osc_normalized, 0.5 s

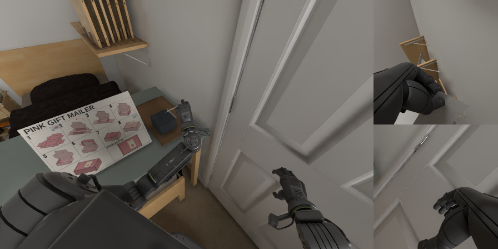R 438 -149 949, 45 12 -88, 85 23 47, 58, tips 12 4 104, 18 75 105, 3 75 105, -11 75 103, -23 76 91. L 579 289 1038, 76 57 -31, -16 -31 -94, 0, tips 13 -34 104, 20 -43 105, 5 -43 105, -9 -36 47, -18 -35 42. Base. Head 28 46. Camera 123 37 1446, 61 33 -72, 47 -88 0

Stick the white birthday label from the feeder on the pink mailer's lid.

[0.000, 0.000, 0.000, 0.000, 0.000, 0.000, -0.44, 0.000, 0.000, 0.000, 0.000, 0.000, 0.000, 0.000, 0.000, 0.000, 0.000, 0.000, 0.000, 0.000, 0.000, 0.000, -0.139, -0.523, 0.176, 0.214, -0.143, -0.374, 1.00, 0.000, 0.000, 0.000, 0.000, 0.000, 0.000, 0.000, 0.000, 0.000, 0.000, 0.000, 0.000, 0.000, 0.000, 0.000, 0.000, 0.000, 0.000, 0.000, 0.000]
